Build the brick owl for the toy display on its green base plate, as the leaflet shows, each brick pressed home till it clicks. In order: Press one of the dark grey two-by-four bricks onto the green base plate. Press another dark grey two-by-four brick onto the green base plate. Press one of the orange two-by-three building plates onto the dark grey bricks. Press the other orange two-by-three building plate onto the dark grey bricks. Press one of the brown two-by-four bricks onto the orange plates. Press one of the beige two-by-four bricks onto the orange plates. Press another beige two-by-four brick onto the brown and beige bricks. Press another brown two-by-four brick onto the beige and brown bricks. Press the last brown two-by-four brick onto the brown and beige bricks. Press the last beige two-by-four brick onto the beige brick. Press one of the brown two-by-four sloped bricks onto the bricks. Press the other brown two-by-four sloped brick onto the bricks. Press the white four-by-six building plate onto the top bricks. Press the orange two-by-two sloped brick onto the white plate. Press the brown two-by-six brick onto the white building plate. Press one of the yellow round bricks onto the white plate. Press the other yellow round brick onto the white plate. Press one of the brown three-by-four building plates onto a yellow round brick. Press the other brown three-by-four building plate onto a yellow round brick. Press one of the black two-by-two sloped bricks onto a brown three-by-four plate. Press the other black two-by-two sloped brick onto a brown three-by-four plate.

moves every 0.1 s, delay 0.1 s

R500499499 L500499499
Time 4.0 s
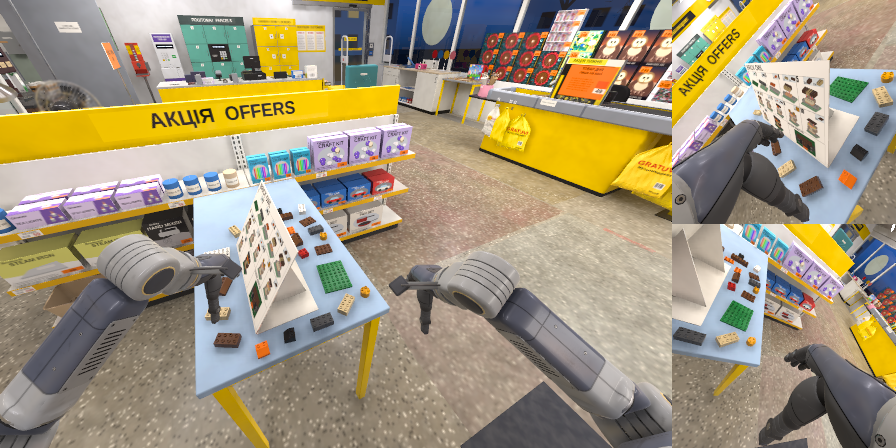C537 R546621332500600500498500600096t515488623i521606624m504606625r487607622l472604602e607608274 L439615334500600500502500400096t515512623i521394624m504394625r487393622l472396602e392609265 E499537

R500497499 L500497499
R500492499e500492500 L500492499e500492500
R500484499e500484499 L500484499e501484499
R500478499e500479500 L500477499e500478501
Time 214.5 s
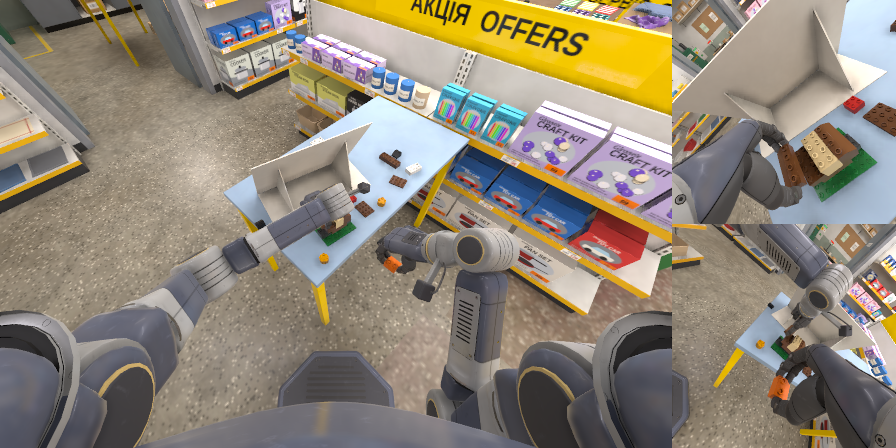C557 R533637309500600500429500571026t515527624i524568625m505569625r490543556l478542551e550635233 L489661361499600500557500418058t515491624i524418625m506417625r490457556l478458551e437613291 E500556

L500500500
hold
L498501498
hold
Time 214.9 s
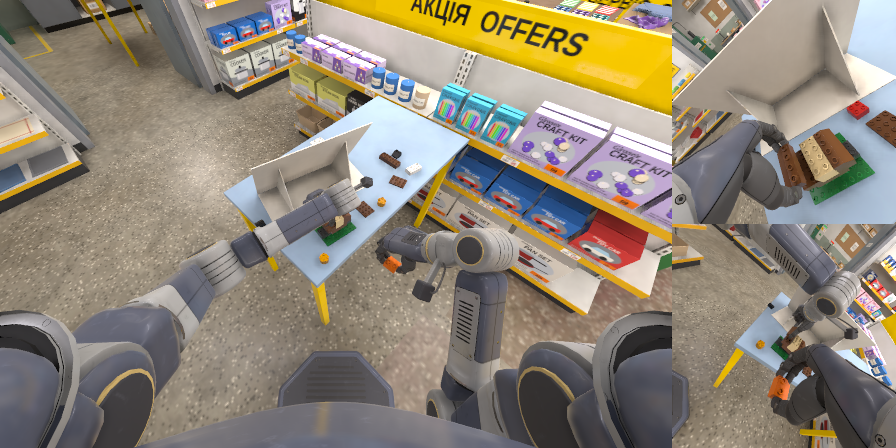C557 R533637309500600500429500571026t515527624i524568625m505569625r490543556l478542551e550635233 L490661362500600500559500420058t515491624i524418625m506417625r490457556l478458551e439613292 E500556

Rt503516496i499491498m500492497
hold
hold
hold
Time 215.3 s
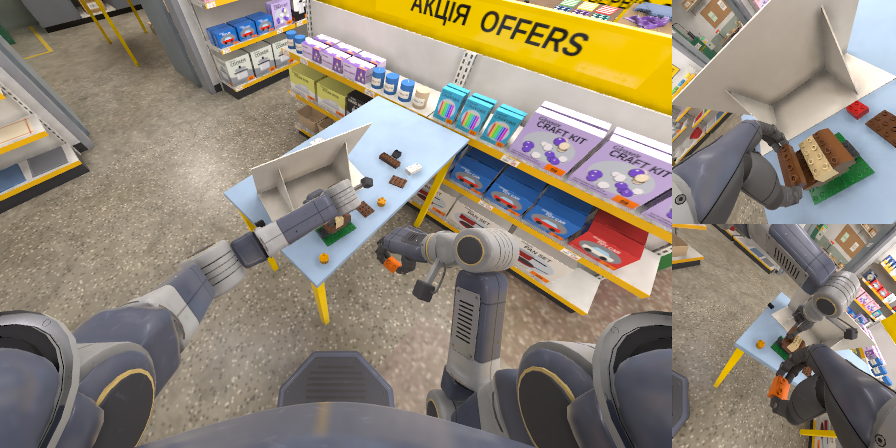C557 R533637309500600500429500571026t516527624i524568625m506569625r490543556l478542551e550635233 L490661362500600500559500419058t515491624i524418625m506417625r490457556l478458551e439613292 E500556

hold
L497501498
L496501497
hold
hold
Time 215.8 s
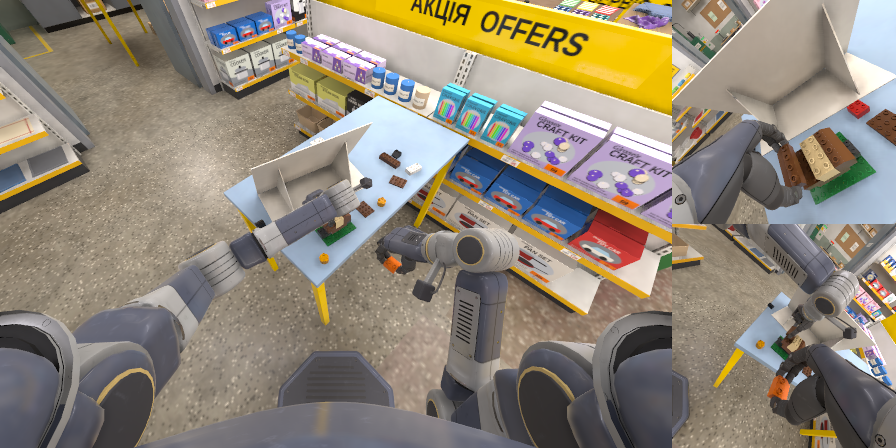C557 R533637309500600500429500571026t516527624i524568625m506569625r490543556l478542551e550635233 L489661362500600500559500419058t515491624i524418625m506417625r490457556l478458551e438613292 E500556

Lt500482498
hold
L498501499t500478497i500511499m500510499
L501504501500499500500t502466493i499517498m500516497r500500501
L504508503t503462491i499519497m500518496
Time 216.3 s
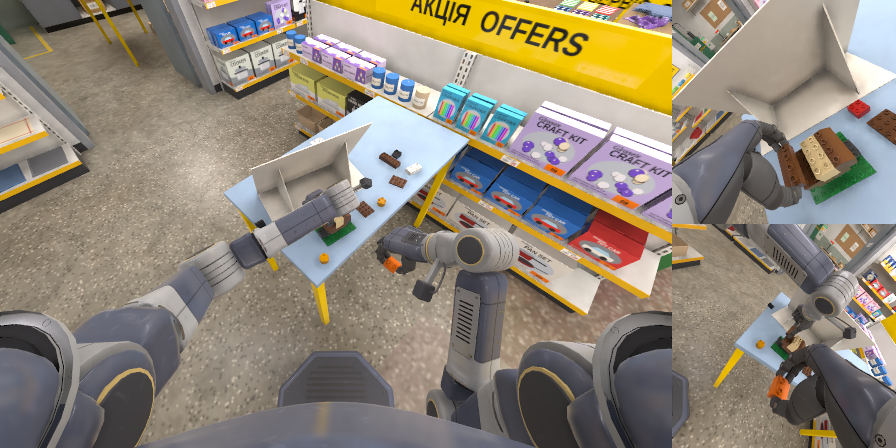C557 R533637309500600500429500571026t516527624i524568625m506569625r490543556l478542551e550635233 L490662362500600500560500420058t514490624i524418625m506417626r490457556l478458551e439613292 E500556

L503511502500499501500t504461491i498521497m499520496
Rt501516496 L500512500
L499511499r500500499
L499509499
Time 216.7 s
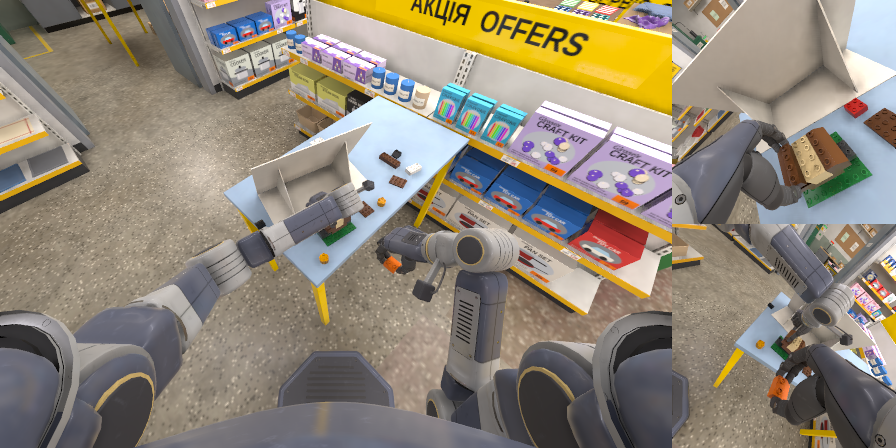C557 R533637309500600500429500571027t516527624i524568625m506568625r490543556l478542551e550635233 L491667363499600500561500420057t514490624i524418625m506417626r490457556l478458551e441613292 E500556

L500506499
L499506499
hold
L497504499
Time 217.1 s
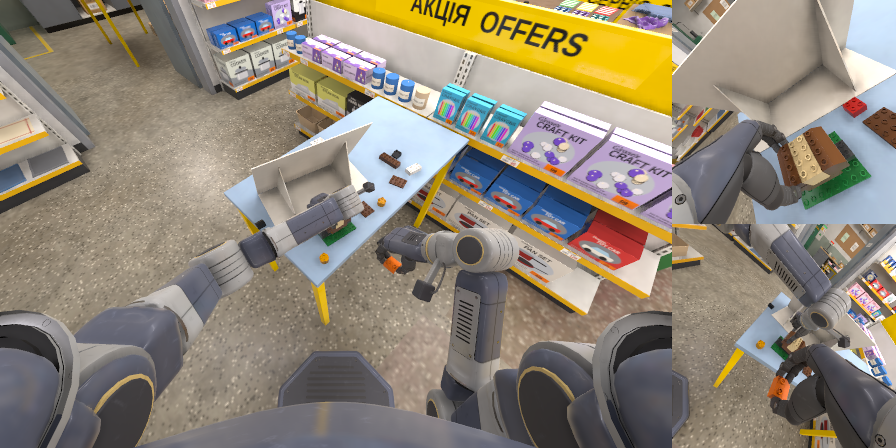C556 R533637309500600500429500571027t515527624i524568625m506568625r490543556l478542551e550635234 L491668364499600500561501420057t514490624i524418625m505418626r490457556l478458551e442613293 E500556

L498505498
L499505496
L499507496
L498509497
L498512496
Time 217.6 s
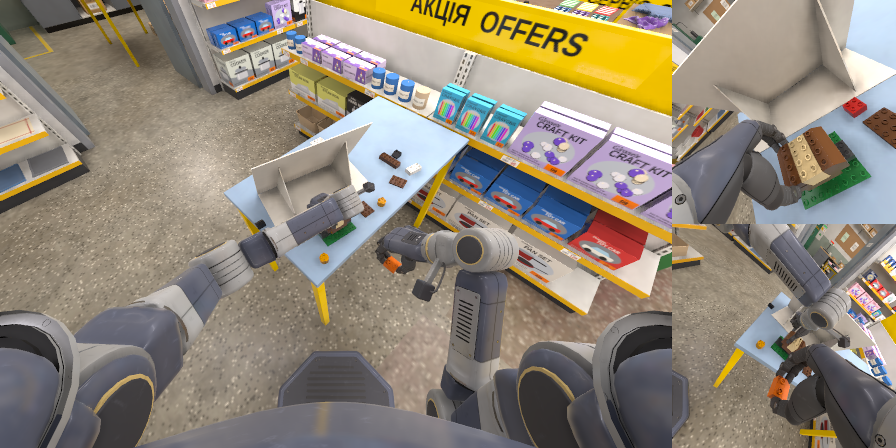C557 R533637309500600500429500571027t515527624i524568625m506568625r490543556l478542551e550635233 L492668364499600500561501420057t514490624i524418625m505418626r490457556l478458551e443613293 E500556

L498516496498500500500
L498519495t504460490m500520494
L498519495
L498519494
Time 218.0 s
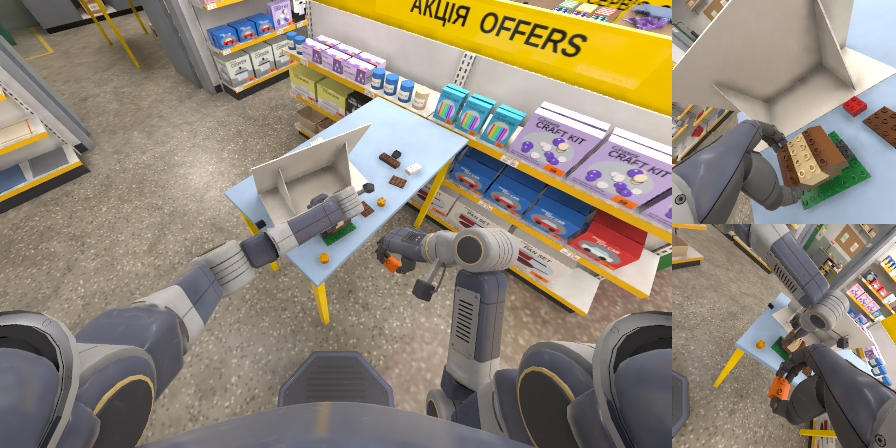C556 R533637310500600500429500571027t515527624i524568625m506568625r490543556l478542551e550635234 L491669365499600501561501421057t513490624i523419625m505418625r490457556l478458551e443613294 E500556

hold
hold
L498514495t502479498i499510499m500510499
L498510496t500499500i500500501m500500501
L498506496499501500500t500501500i500498500m500499500
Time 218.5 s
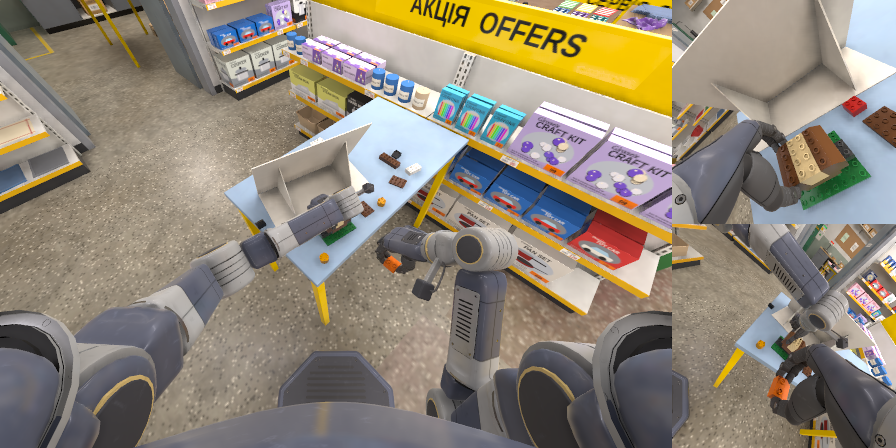C556 R533637310500600500429500571027t515527624i524568625m506568625r490543556l478542551e550635234 L491669365499600500561500421058t513491624i523418625m505418625r490457556l478458551e443613294 E500556

L498501497t500502500i500497500m500498500
L498497497501500500500t500503500i500497500m500497500
L498495497t501508500i500493500m500492500r500501502l500501501
L498489497m501491500r500503503l501503503
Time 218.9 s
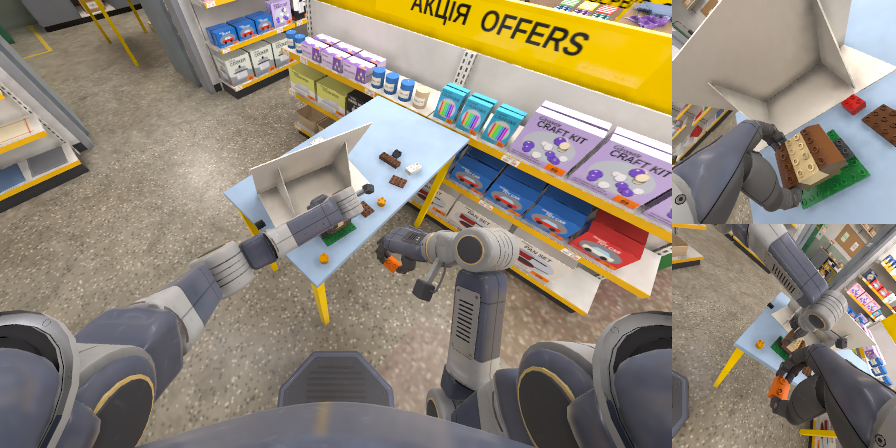C557 R533637309500600500429500571027t515527624i524568625m506568625r490543556l478542551e550635233 L491670363499600500561500420065t513494624i524414625m505414625r490457556l478458551e442614291 E500556

L498483499t502504500m501495500r500502506l501502505e507488511
L498482499t501500500i500498500m501499500r500501504e507487512
L498484499l500500502
L498491498t500499500r500500502l500499503
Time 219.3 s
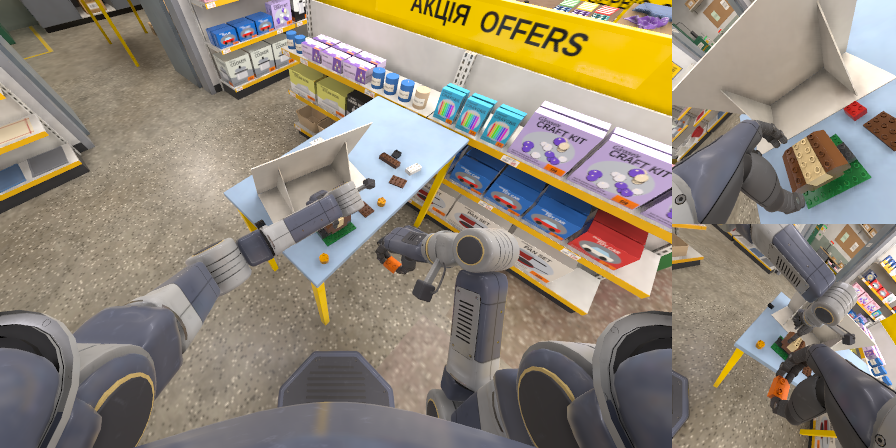C557 R533637309500600500429500571027t515527624i524568625m506568625r490543556l478542551e550635233 L491663364499600500561501420076t515500624i524409625m506408625r490460561l478461555e441612294 E500556

Lr500500502
L498500498r500500502
Lr500500502l500500501
Lr500500502
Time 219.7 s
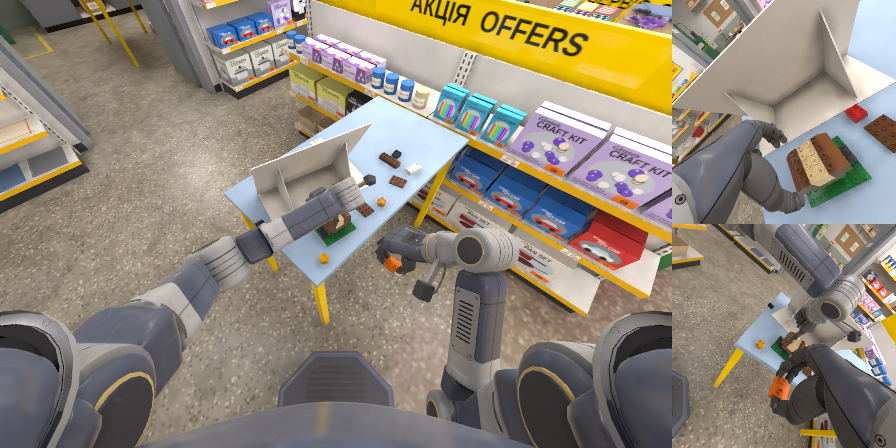C557 R533637309500600500429500571027t515527624i524568625m506568625r490543556l478542551e550635233 L491661364499600500561500420076t515499624i524408625m506408625r490460564l478460558e441611294 E500556

Lt500501500i499498500m499506499l500501501
Lt500505501i496493500m498526491
Rt500516496m500493498 Lt501510500i494489499m499540474l501500501
Lt501511499i494489498m500539460r500500501l501500501
Li497493499m500523462
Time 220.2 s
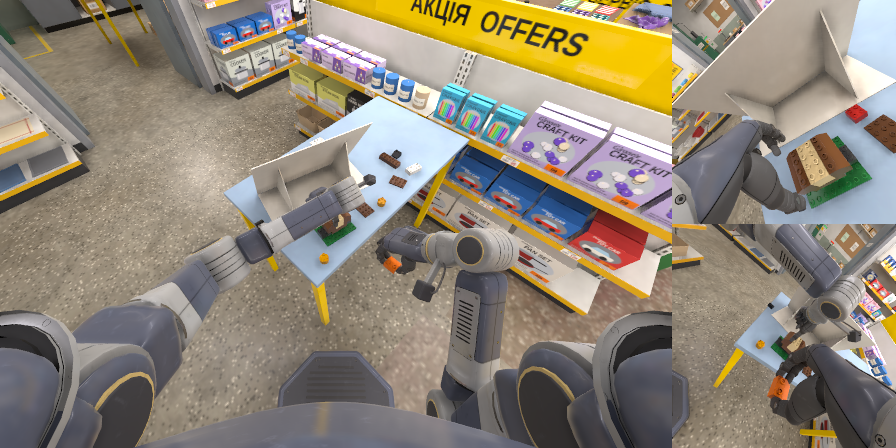C557 R533637309500600500429500571027t515527624i524568625m506569625r490543556l478542551e550635233 L491661364499600500561500420071t515506624i519399625m506442608r490460565l478461559e441611294 E500556

Lt500504499i498497499m500508476
Li498500500m501502493
Lm501500496
hold
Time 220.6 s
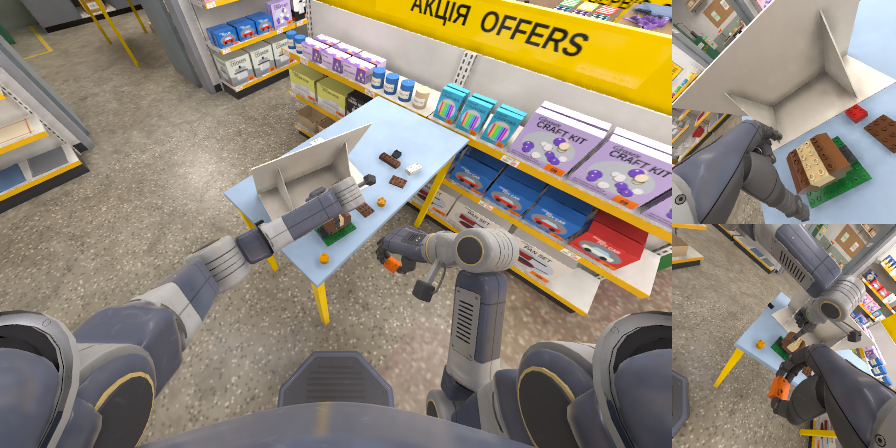C557 R533637309500600500429500571027t514527624i524568625m506569625r490543556l478542551e550635233 L491661364499600500561500420071t515512623i516396624m506457577r490460566l479461560e441611294 E500556

L497500497t500496501i499504501
L488496490500502500500t500488501i500512501
L476491482500503500500t500488501i500511501
Rt503516496i498491497 L465487474500505500500t500488499i500512495
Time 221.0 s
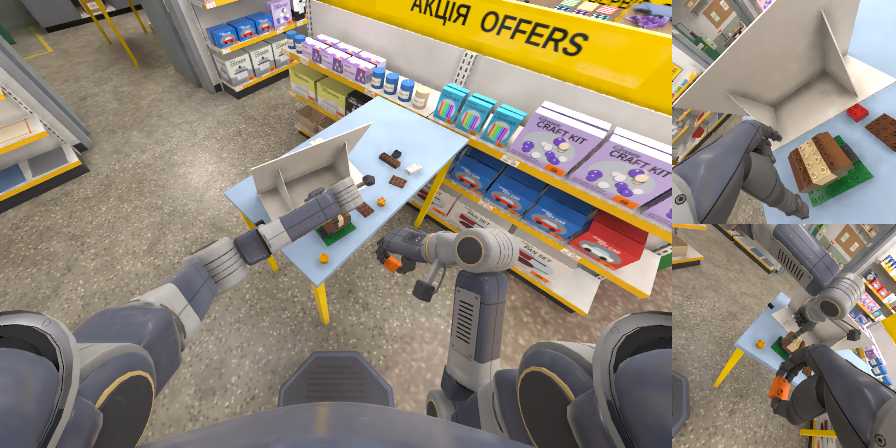C557 R533637309499600500429500571027t514527624i524568625m506569625r490543556l478542551e550635233 L488659361499600500559501419059t515504624i515404626m506456575r490460566l479461560e435614290 E500556

L457484468500506500500t500490494i500512488e467511478
L452484467499507500500t500488486i500508490e465510473
L448487469499508500500t500495493i500504493e467510467
L445492474499508500500t500498494i500502495e470509462
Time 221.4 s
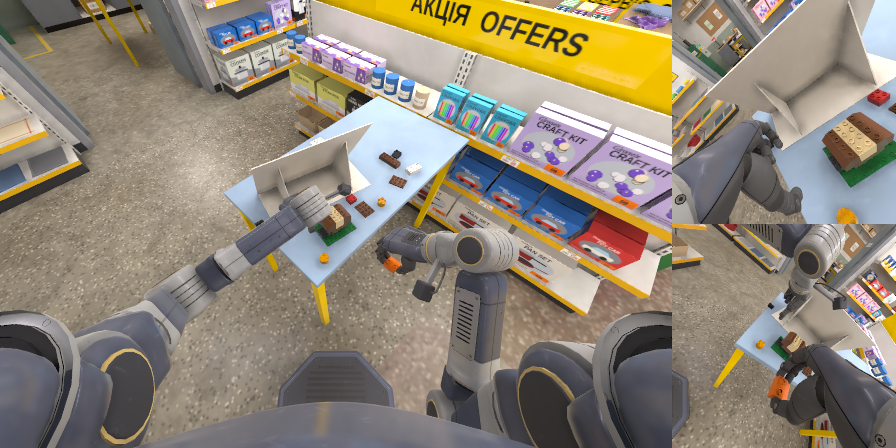C557 R533637309499600500429500571026t515526624i524568625m506568625r490543556l478542551e550635233 L470652349500600500551500414037t516489615i515418615m506456575r490460566l479461560e418621273 E500556

L442497481500509500500t500498498i500502498e473505461
L439500493500510501500t500494497i500504499m500500498r500500499l500500499e474498469
L439501506499510501500t500499499i500501500m500500499r500500499l500501500e475491483
L443502521499509500500t500497500i501504499m500500499l500500499e477484502
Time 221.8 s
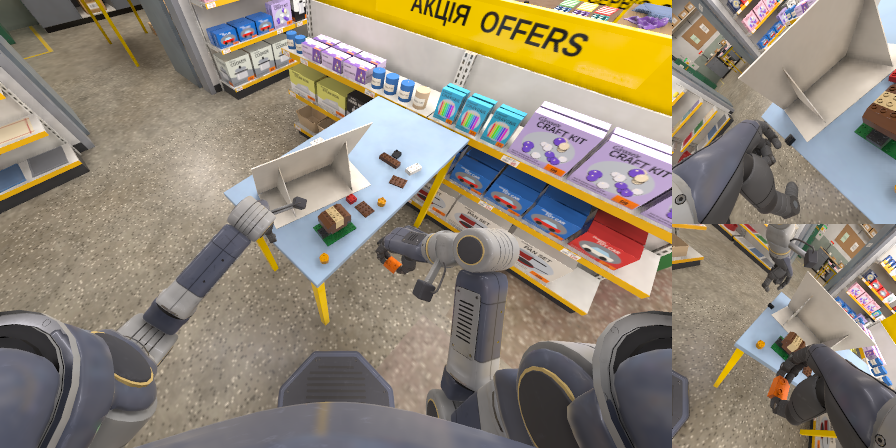C557 R534637309499600500429500571026t515526624i524568625m506568625r490543556l478542551e550635233 L445650344500600500538500408032t516486612i515421612m506456574r490460566l479461559e406622255 E500556

L449502533500509500500t500495500i501506498m500500497r500500497l501500497e478479517
L455501541500509500500t500501500i500498500m500500501r500500501l501500500e481476530
L461500545500508500500t500499499i500499500m500501500r500500501l501500500e486474538
L466500546501507500500t500504497i499495499m500500502r500500502l500500502e492473541
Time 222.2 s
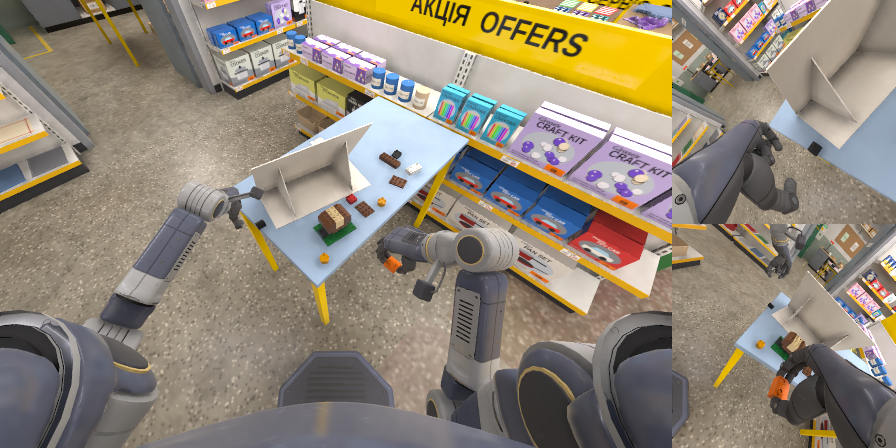C557 R534637309500600500429500571026t515526624i524568625m506568625r490543556l478542551e550635233 L424650359500600499525499403029t515484612i516423611m506456573r490460565l479461558e397613261 E500556

L471500544501506500500e498474542
L477500536501505500500e503478538
L484500526501503500500e505483531
L492500513
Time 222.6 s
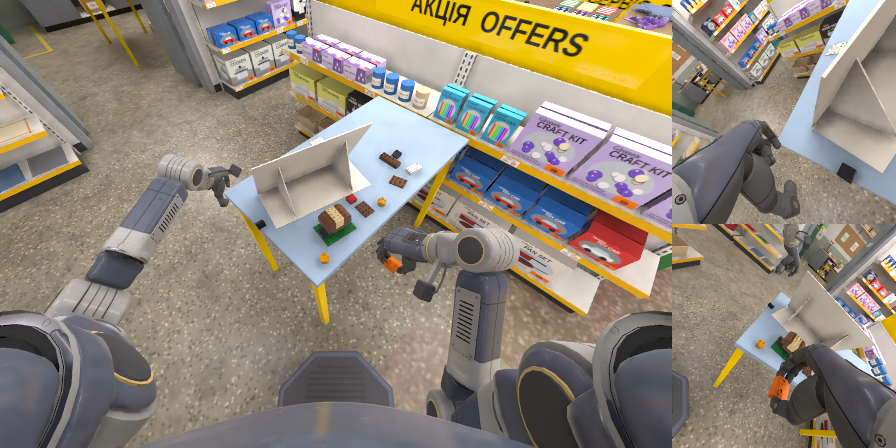C557 R534637309500600500429500571026t515526624i524568625m506568625r490543556l478542551e550635233 L412650377500600499516499401033t515487609i515420610m506456574r490460566l479461560e395604273 E500556

hold
hold
hold
L499502498500501500500
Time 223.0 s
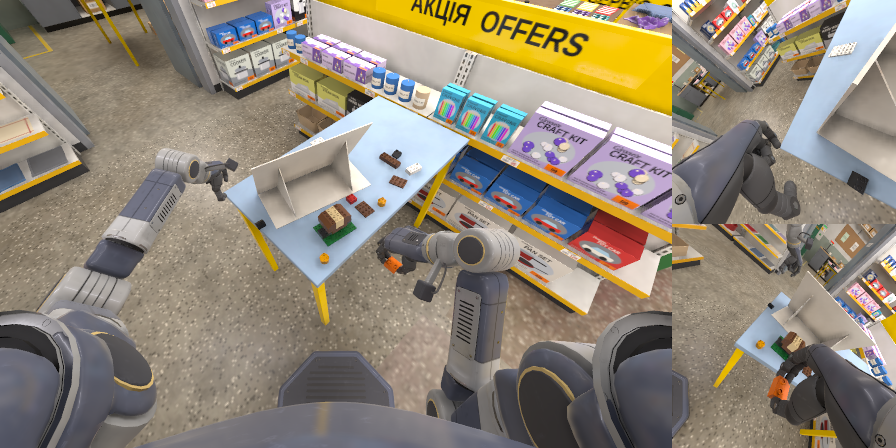C557 R534637309500600500429500571026t515526624i524568625m506568625r490543556l478542551e550635233 L411650379500600500516500401034t515487609i515420610m506456574r490460566l479461560e395604274 E500556

hold
B501502498
B502509494
B504518488
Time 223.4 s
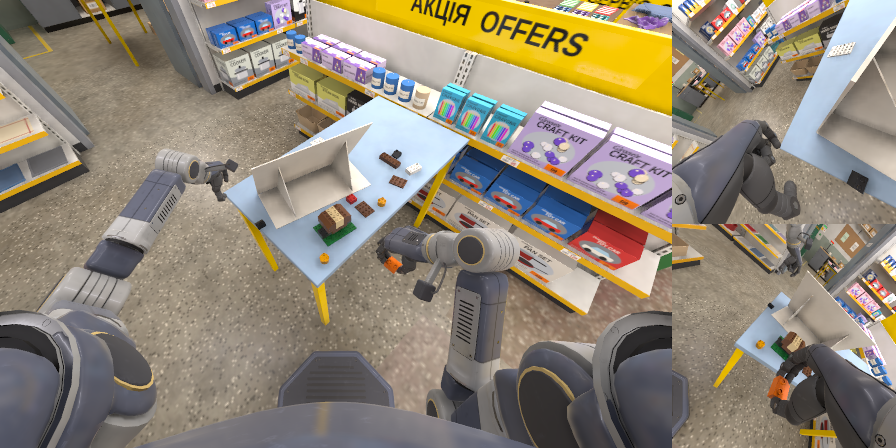C557 R534637309499600500429500571026t515526624i524568625m506568625r490543556l478542551e550635233 L411650379500600500515500401034t515487609i515420610m506456574r490460566l479461560e395604274 E500556

B507528481
B510537475
Rt501516496m500493497 B512545470
B514550466
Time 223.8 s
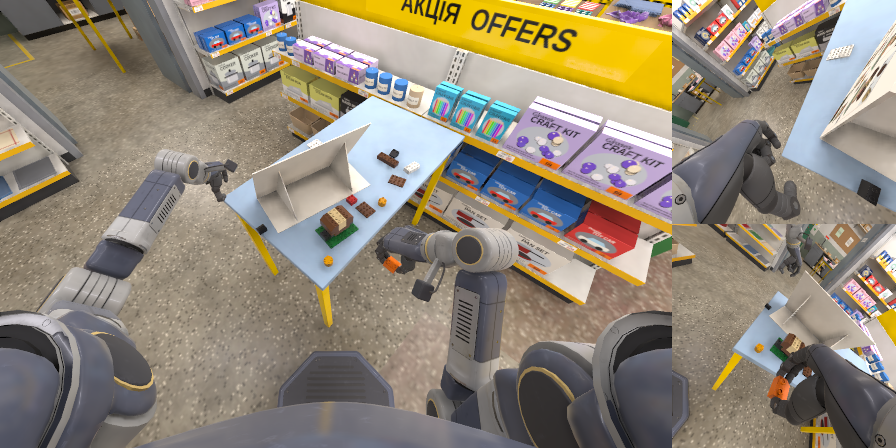C556 R533637310500600500429500571026t515526624i524568625m506568625r490543556l478542551e547635235 L411650380500600500515500401034t515487609i515420610m506456574r490460566l479461560e393604277 E500556

B515555463
B516559460
B517563454
B517563455
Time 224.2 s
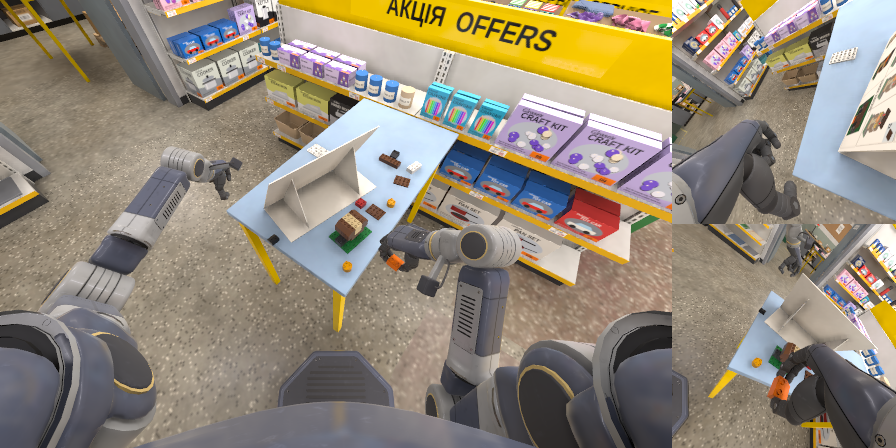C557 R539638310500600499429501571026t515526624i524567625m506568624r490543556l478542551e554635232 L417652380501600499515499401034t515487609i515420610m506456574r490460566l479461560e401603277 E500556

B517561458
B516558461
B516555463
B515551466
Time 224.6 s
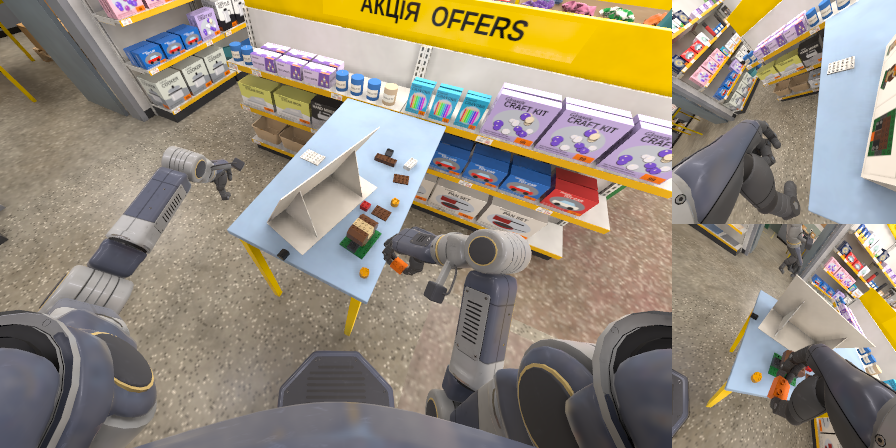C556 R540637310500600500429500571026t515526624i524567625m506568624r490543556l478542551e554635235 L417649380500600500515500401034t515487609i515420610m506456574r490460566l479461560e400603279 E500556

B513544469
B511537474
B508530480
B506522486
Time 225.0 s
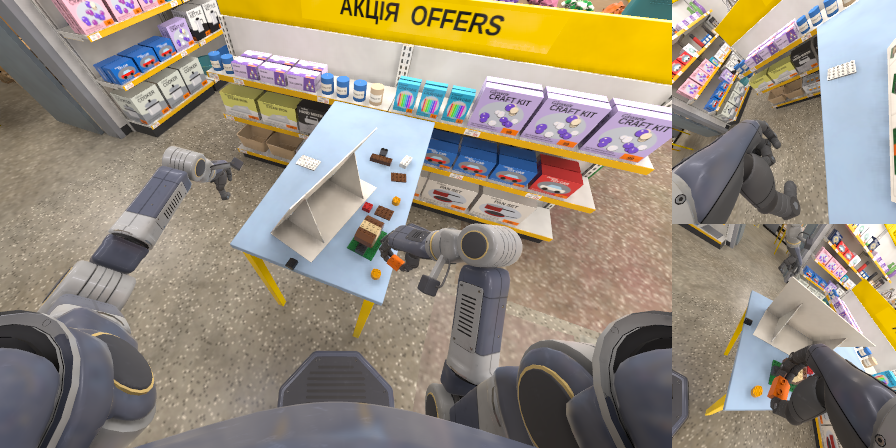C556 R537637313500600500429500571026t515526624i524567625m506568624r490543556l478542551e553635238 L415651382500600499515499401034t515487609i515420610m506456574r490460566l479461560e400603281 E500556

B503512492
B502505495
B505507489
B511517475
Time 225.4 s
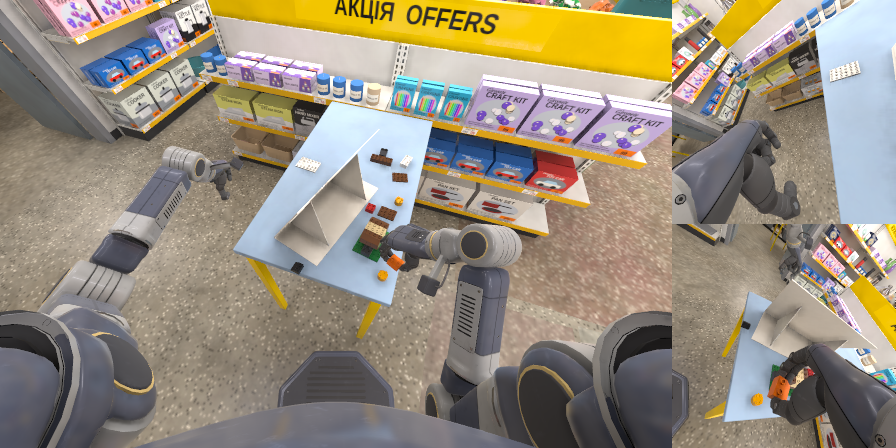C556 R537637313500600500429500571026t515526624i524567625m506568624r490543556l478542551e553635239 L415650382500600500515500401034t515487609i515420610m506456574r490460566l479461560e400603281 E500556

B518527461
B524536450
B529542441
B533546434
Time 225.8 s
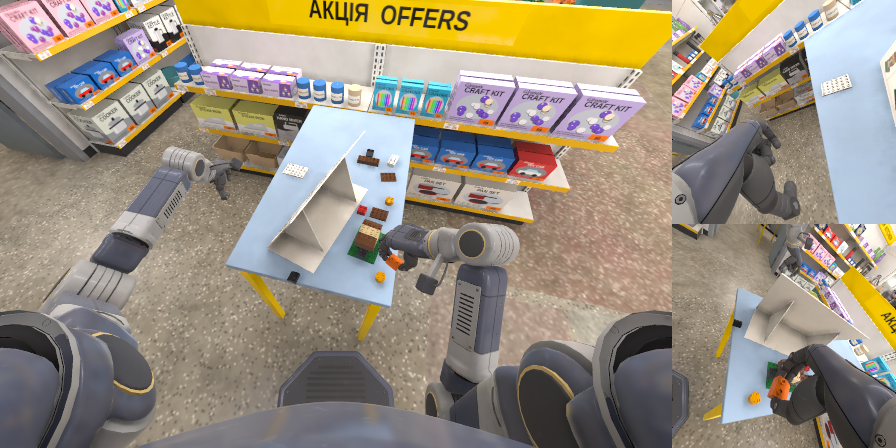C556 R536638313500600500429500571026t515526624i524567625m506568624r490543556l478542551e551635240 L414650383500600500515500401034t515487609i515420610m506456574r490460566l479461560e398603285 E500556

Rt501517496i499492498 B535549429
B536550428
B536548429
B534545433
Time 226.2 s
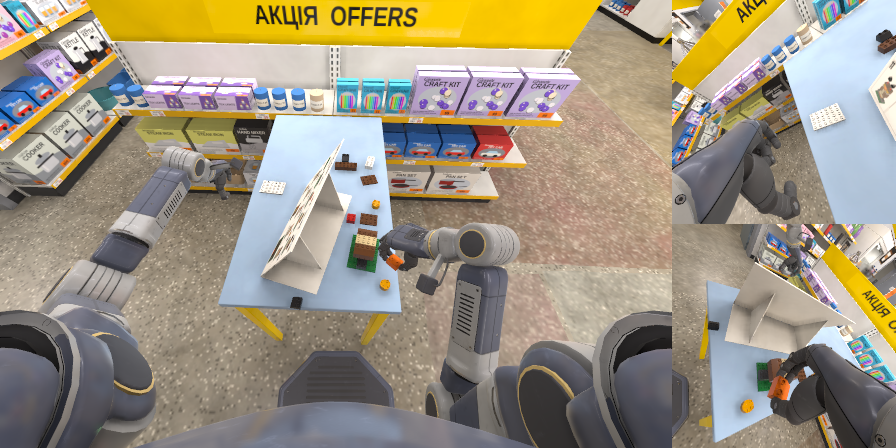C556 R537637313500600500429500571026t515526625i524567625m506568624r490543556l478542551e552635239 L414651383500600500515500401034t515487609i515420610m506456574r490460566l479461560e399603285 E500556

B530542439
B525536447
B519528458
B513520471
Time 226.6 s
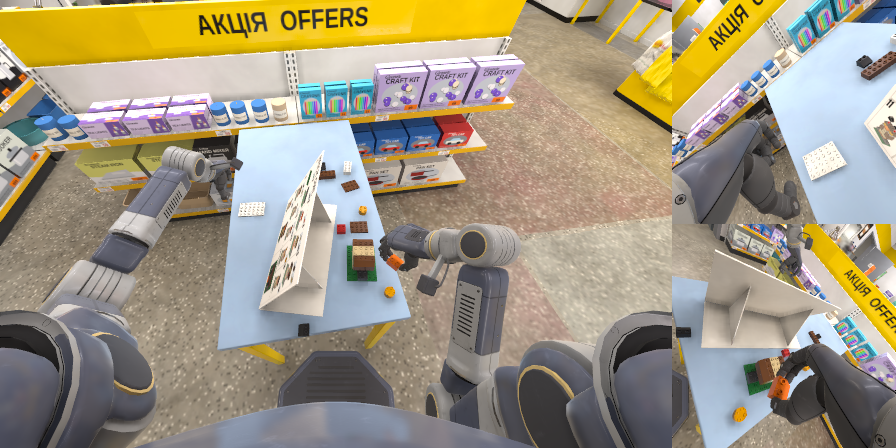C556 R537637312500600500429500571026t515526625i524568625m506568624r490543556l478542551e554635238 L415651382500600499515499401034t515487609i515420610m506456574r490460566l479461560e401603281 E500556

B507511485
hold
L501498498
hold
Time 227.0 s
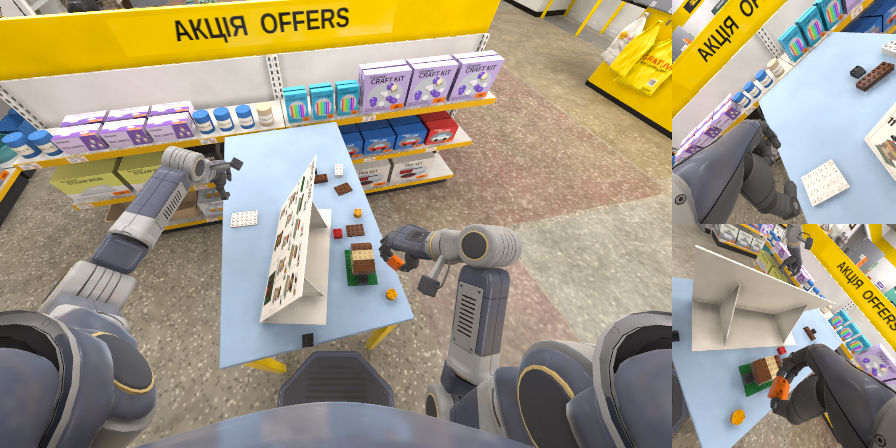C556 R537637312500600500429500571026t515526625i524568625m506568624r490543556l478542551e554635238 L415650382500600499515499401034t515487609i515420610m506456574r490460566l479461560e400603279 E500556

hold
hold
hold
hold
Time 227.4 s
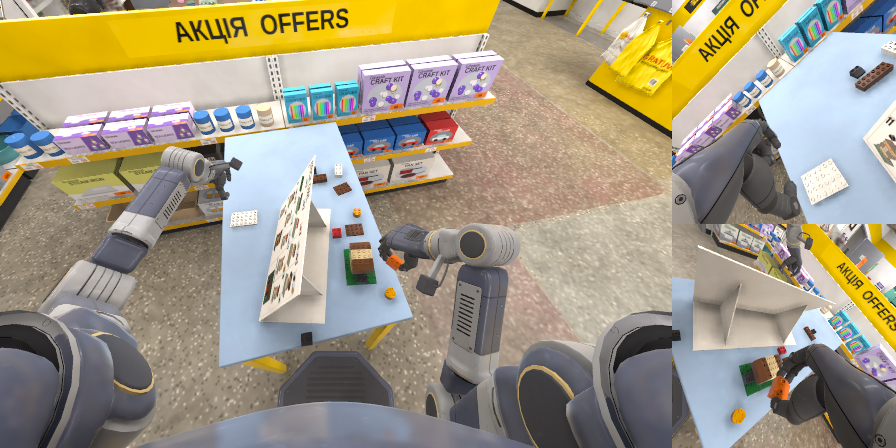C556 R537637313500600500429500571026t515526625i524568625m506568624r490543556l478542551e554635238 L414651382500600499515499401034t515487609i515420610m506456574r490460566l479461560e400603280 E500556

hold
hold
hold
L501510498
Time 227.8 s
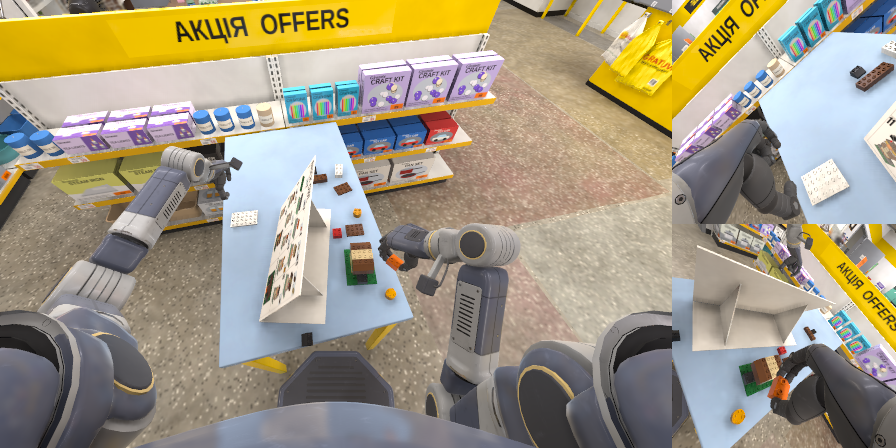C556 R537637313500600500429500571026t515526625i524568625m506568624r490543556l478542551e554635238 L414650382500600500515500401034t515487609i515420610m506456574r490460566l479461560e400603280 E500556

L501522498
L501533497
L501540496
L502543495501499500500e510512497
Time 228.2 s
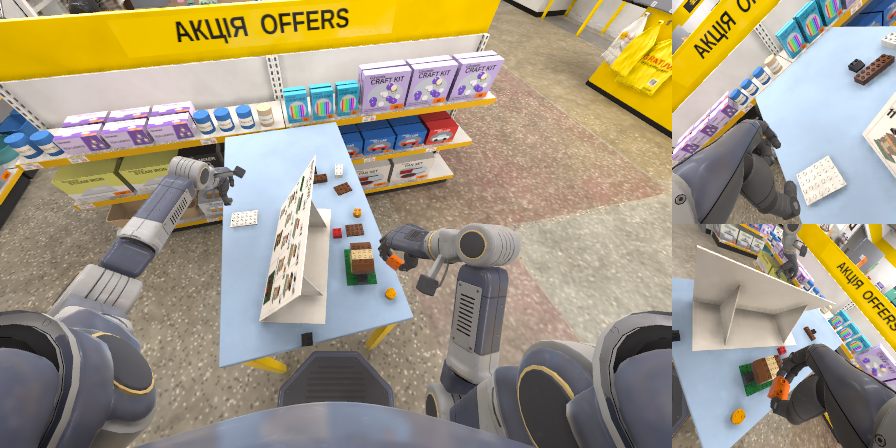C556 R537637313500600500429500571026t515526625i524568625m506568624r490543556l478542551e554635238 L414662382500600499515499401034t515487609i515420610m506456574r490460566l479461560e404608278 E500556

L502540495
L501531496
L500522497
L501511498
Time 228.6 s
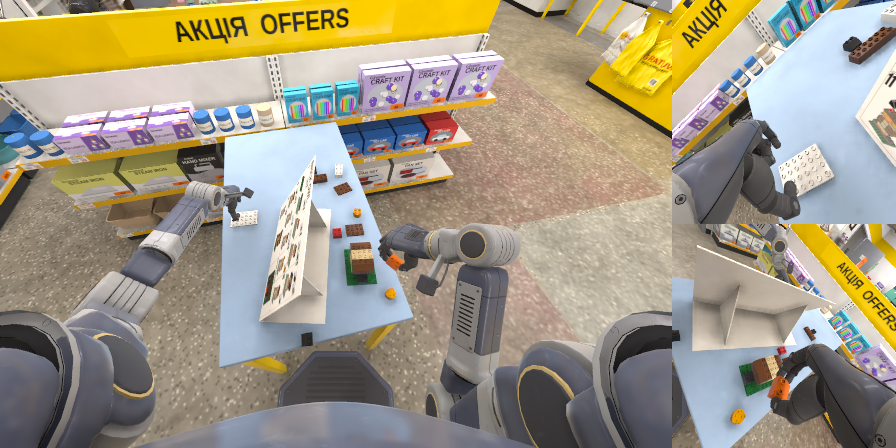C556 R537637313500600500429500571026t515526625i524568625m506568624r490543556l478542551e554635238 L414678380500600500516500401034t515487609i515420610m506456574r490460566l479461560e407611278 E500556

hold
L500499499
L500499499
hold
hold
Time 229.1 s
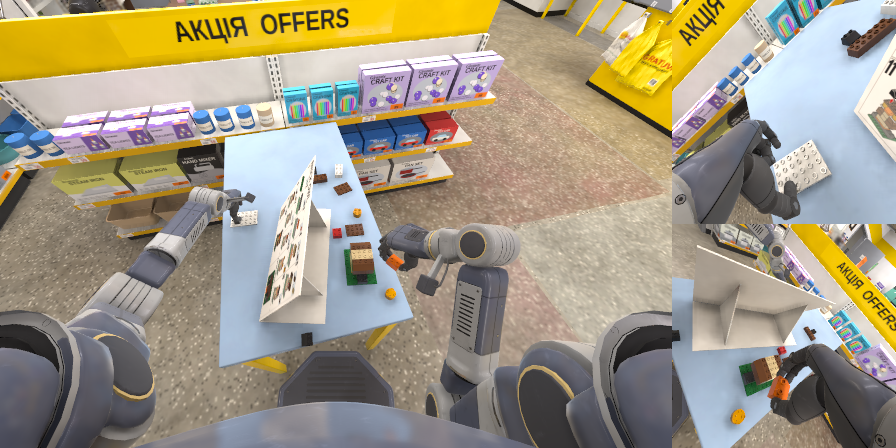C556 R537637313500600500429500571026t515526625i524568625m506568624r490543556l478542551e554635238 L414680380500600500516500401034t515487609i515420610m506456574r490460566l479461560e407612278 E500556

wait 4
L502498500
L503497500
hold
hold
hold
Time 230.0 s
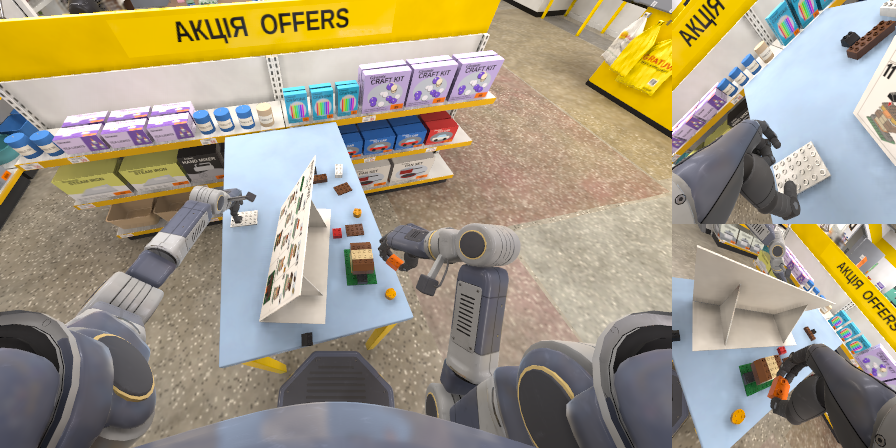C556 R537637313500600500429500571026t515526625i524568625m506568624r490543556l478542551e554635238 L415679380500600500516500401034t515487609i515420610m506456574r490460566l479461560e408612278 E500556

L500507498
L499515497500501501500
Rt502517495i500493498m499494498 L499519497
L500519498500501500500
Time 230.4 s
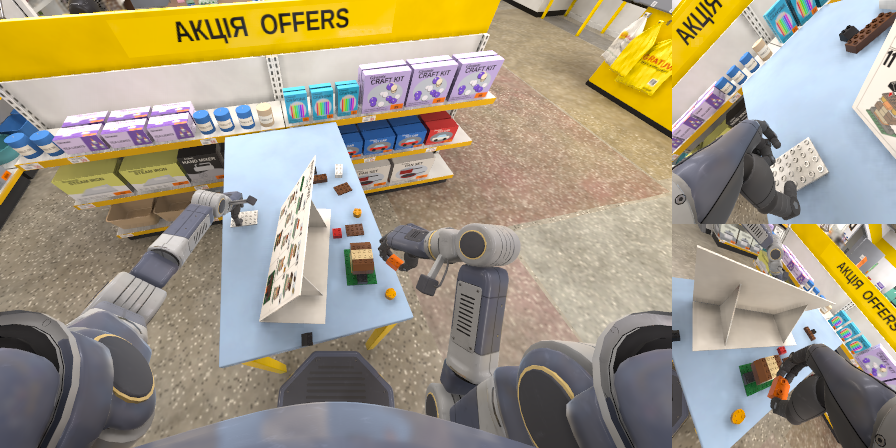C556 R537637313500600500429500571026t515526625i524568625m506568624r490543556l478542551e554635238 L415685380499600500515500401034t515487609i515420610m506456574r490460566l479461560e409613279 E500556

L500515498
L501510499500499500500t501496498i501504498
L501504499t501494497i501505498
L500502498500501500500
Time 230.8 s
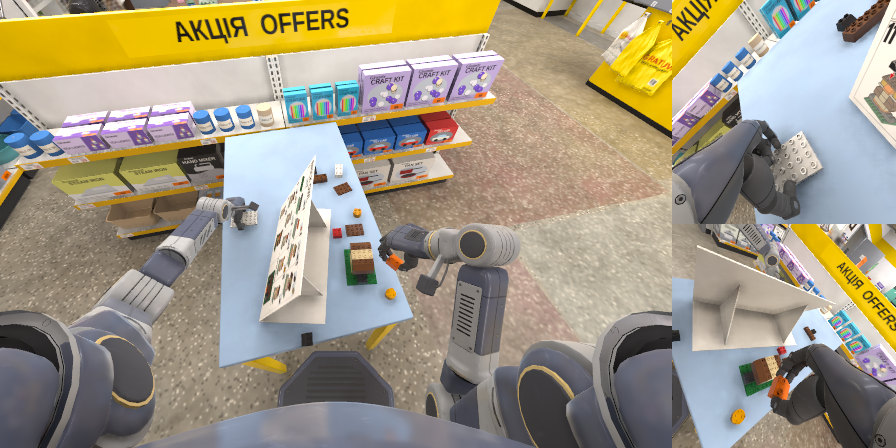C556 R537637313500600500429500571026t515527624i524568625m506569624r490543556l478542551e554635239 L414690380500600500515500401031t516485608i516422609m506456574r490460566l479461560e411613280 E500556

L500501499t500499500i500501500
Lt500496500i501505499m500500499r500500498l500500499
Lt500492499i501509498m500500497r500500497l500500497
Lt500491499i501510498l501500497
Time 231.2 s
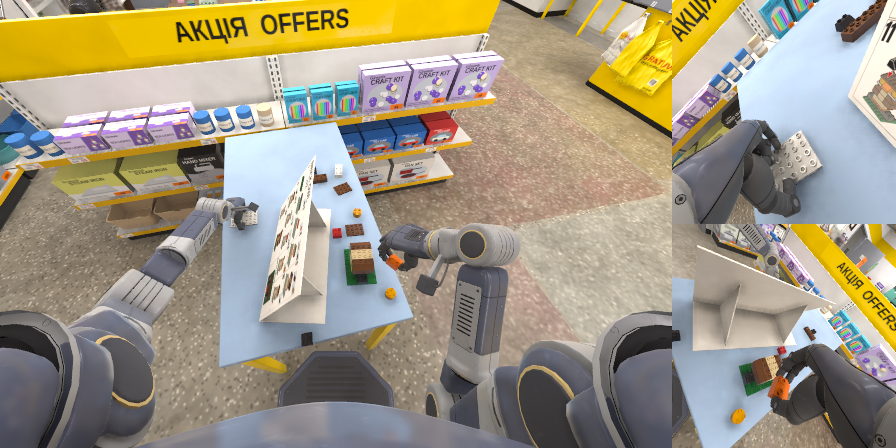C556 R537637313500600500429500571026t515527624i524568625m506569624r490543556l478542551e554635239 L414690380500600500514500401030t516484607i516422608m506456573r490460564l479461558e411613280 E500556

Lt500490498i501510497m500500497r500500497
Lm500500497r500500497l501499497
L501498499m500500497
L501486499m500500497r500500497
L500472496m500500497r500499497l500500498e487496492
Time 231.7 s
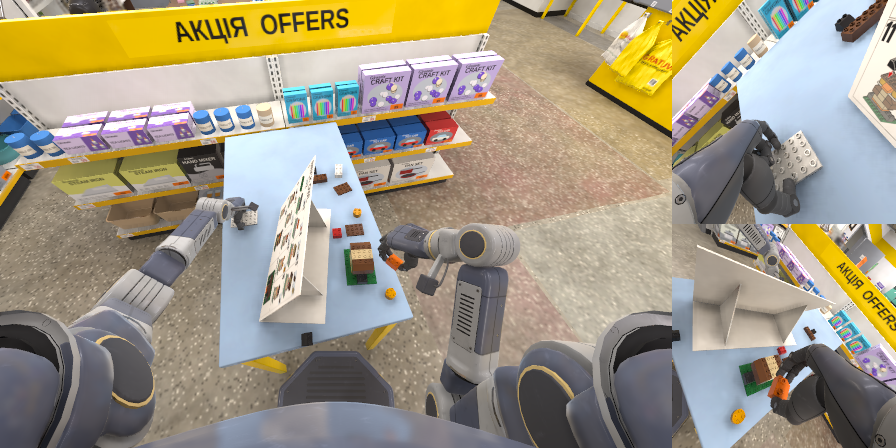C556 R537637313500600500429500571026t515527624i524568625m506569624r490543556l478542551e554635238 L415689380500600500514500401030t516484608i516422608m506456568r490460561l479460554e410613279 E500556

L498463481500501500500
L497462465500503500500m500500497r500499498l500500498
L497465454500504500500
L496469448500504500500m500499497r499499498l500499499e490510450
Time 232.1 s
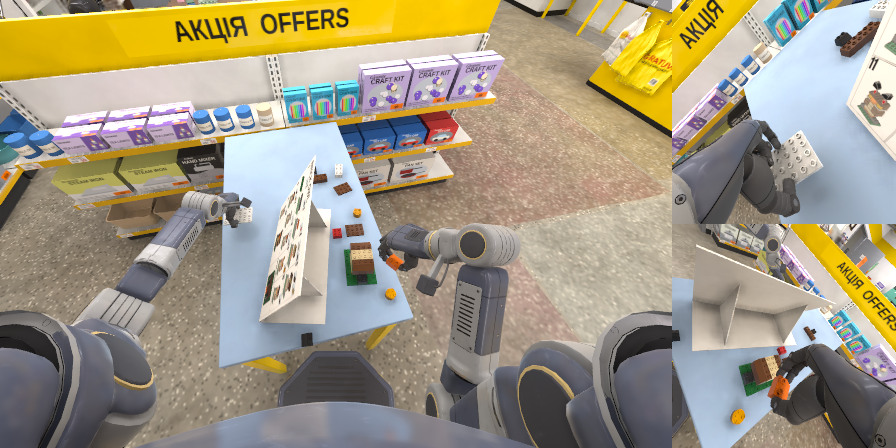C556 R537637312500600500429500571026t515527624i524568625m506569624r490543556l478542551e554635238 L414674370500600500512500401030t516484608i516422608m506456565r490459558l479460552e403616263 E500556

L496470447500504500500e493507450
L497471448499505500500e497505452
L497472449499505500500r500498499l500499499e500502456
L497474452499504499500
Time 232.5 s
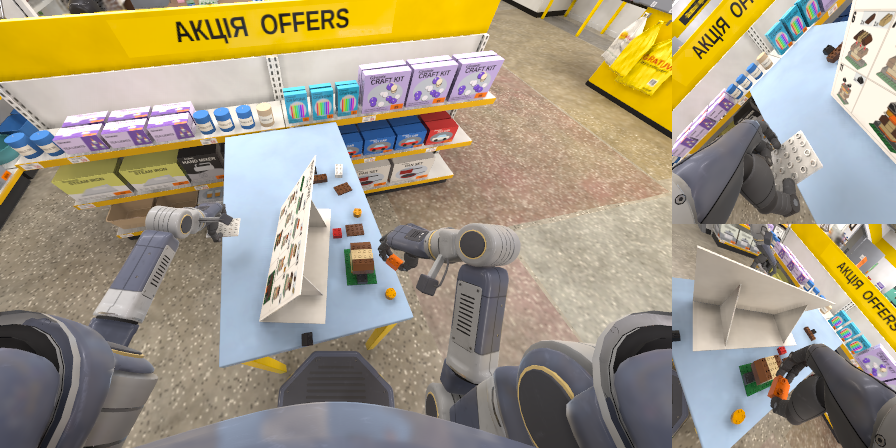C556 R537637313500600500429500571026t515527624i524568625m506569624r490543556l478542551e554635239 L412661347499600501505501400030t516484608i516422608m506455563r490458556l478459552e402619241 E500556

L498479461499504499500
L499485472499503500500
L499492485
L500497495
